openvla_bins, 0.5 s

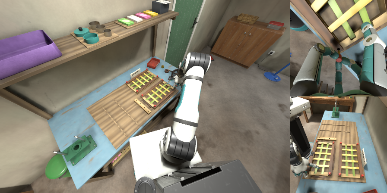R 322 -106 1053, 0 58 82, 72 -57 40, 10, tips 0 -13 132, 89 -29 145, 8 11 132, -8 10 132, -89 -29 145. Base. Camera 881, 0 -58 -82

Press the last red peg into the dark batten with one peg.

126 130 130 128 128 128 0 128 128 128 128 128 128 128 128 128 128 128 128 128 128 128 128 128 128
